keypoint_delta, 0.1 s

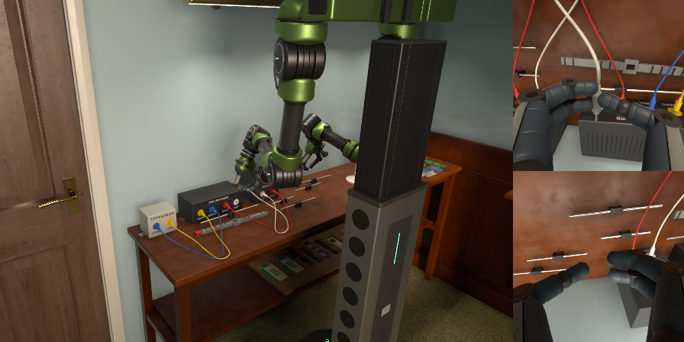R 249 648 1686, -20 97 11, -78 -9 -62, 21, tips 0 -19 130, 12 18 131, -12 18 130. L -21 683 1507, 9 100 4, -84 10 -54, 1, tips 0 8 126, 12 -9 130, -12 -12 131. Base. Camera 820, 1 37 93, 100 -2 0

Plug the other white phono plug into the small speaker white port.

R536489513507499506499500502t500500500i500500500m500501500 L480558533517499500508499496t500480483i500520486m500522485 B500500500
